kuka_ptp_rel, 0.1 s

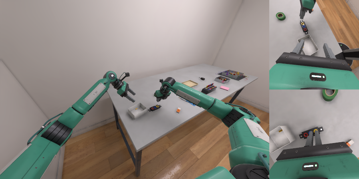R joints 58 61 -53 100 -114 83 33, 645 -405 87, 34 2 -94, 0 -100 -2, 8. L joints 71 -1 -53 67 -89 85 -51, 625 -176 188, -24 -66 -71, -94 34 1, 70. Torso joints 567. Camera 141 -30 578, 80 -26 -54, -31 -95 0

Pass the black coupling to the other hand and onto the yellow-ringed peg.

R: PTP_REL {A1 -0.65, A2 -0.04, A3 -0.25, A4 -0.13, A5 -0.52, A6 -0.72, A7 0.20}
R: GRIP(0.0)
